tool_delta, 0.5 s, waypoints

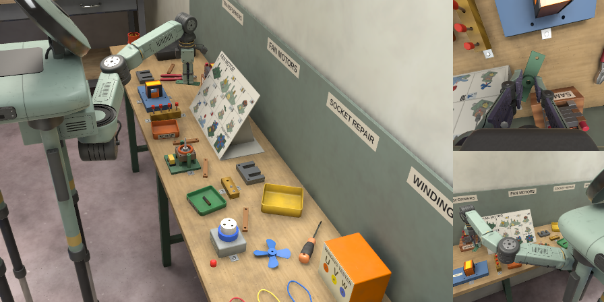R -137 918 1827, 1 100 1, -15 -1 99, 21. Base. Camera 1037, 2 58 82, 100 -3 0

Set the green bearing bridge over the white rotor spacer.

R508406434486481527479 B500500500
